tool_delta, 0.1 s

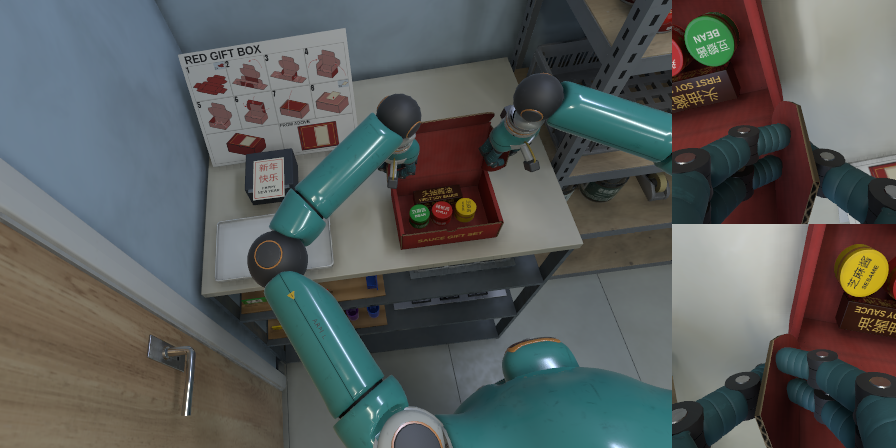R 251 772 558, -1 97 25, -95 7 -30, 0, tips 0 -11 146, 12 3 144, -12 8 147. L 28 774 546, -3 97 25, -98 -7 17, 0, tips 0 11 145, 12 -4 144, -12 -7 146. Base. Camera 929, -10 87 47, 99 12 0

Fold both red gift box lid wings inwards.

R511514504504486529501t500510496i500498499m500491497 L511486504497486474501t500492497i500501499m500504498 B500500500
